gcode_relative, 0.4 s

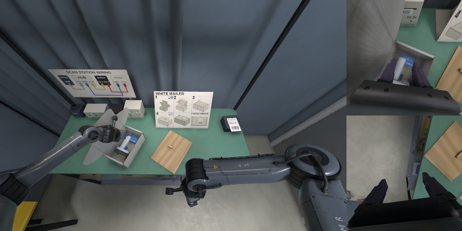R 291 -45 212, 1 4 -100, 89 45 3, 94. L 549 395 169, 47 7 -88, 0 -100 -7, 44. Base. Camera 230 12 940, 55 9 -83, 17 -99 0

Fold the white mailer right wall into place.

T2 G91 G1 X16.6 Y-24.9 Z5.6 A-2.1 B3.2 C28.0 S43.9
